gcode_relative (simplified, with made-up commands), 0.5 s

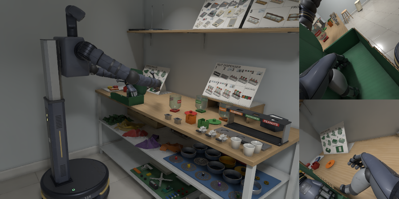R 670 -93 923, -13 87 -48, 99 14 0, 63, tips 15 8 124, 21 86 125, 4 86 125, -12 87 122, -27 88 109. L 560 61 797, -4 -2 -100, -4 100 -2, 76, tips 15 -1 124, 21 -92 126, 4 -92 126, -12 -92 122, -27 -94 108. Base. Camera -497 -1687 1354, 57 78 -26, 81 -58 2

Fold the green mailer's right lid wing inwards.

T1 G91 G1 X-41.7 Y19.5 Z-0.1 A0.1 B0.0 C6.9 S66.0
T1 M100 (thumb) -0.4 -2.1 0.1
T2 G91 G1 X0.0 Y0.0 Z0.0 A0.0 B0.0 C0.0 S61.1
T2 M100 (thumb) -0.3 -1.0 -0.4
T2 M100 (middle) 0.3 -1.0 -0.1
